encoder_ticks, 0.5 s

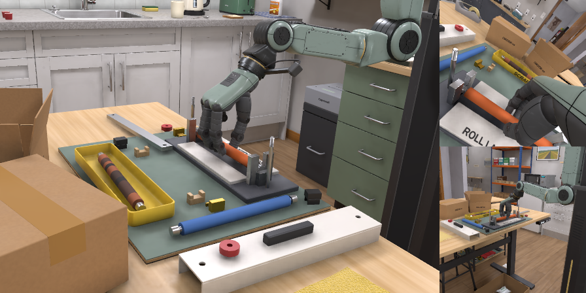R joints -12 -7 105 8 -62 -10, 508 139 55, -2 3 -100, 93 36 0, 16, tips 19 39 148, 31 74 150, 8 74 149, -14 51 68. Torso joints 769. Base. Camera 714 1079 421, -19 -91 -36, -98 18 5
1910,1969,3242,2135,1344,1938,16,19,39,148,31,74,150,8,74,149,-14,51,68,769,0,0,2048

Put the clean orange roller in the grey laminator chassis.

1898,1967,3231,2116,1360,1947,1,23,68,137,29,59,145,7,60,143,-14,51,68,769,0,0,2048
